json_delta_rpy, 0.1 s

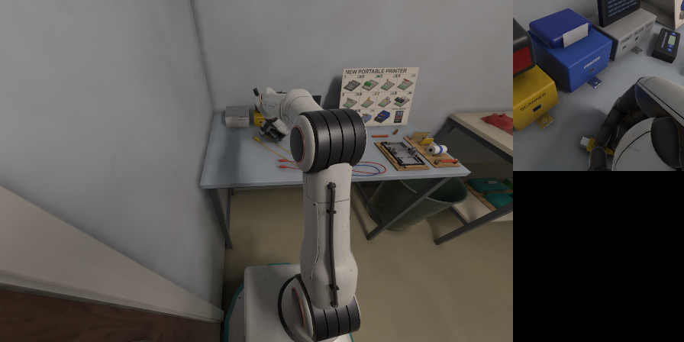R 788 58 15, 28 37 -89, 42 -88 -23, 0, tips 24 56 155, 26 80 156, 9 61 104, -14 57 93, -31 56 84. Base. Camera 21 152 562, 68 -4 -73, -5 -100 0

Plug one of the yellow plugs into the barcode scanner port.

{"arm": {"position": {"x": 0.2, "y": -1.0, "z": -0.2}, "rotation": {"roll": -0.6, "pitch": -0.2, "yaw": 0.0}, "thumb": {"thumb_x": 0.0, "thumb_y": 1.2, "thumb_z": 0.1}}}
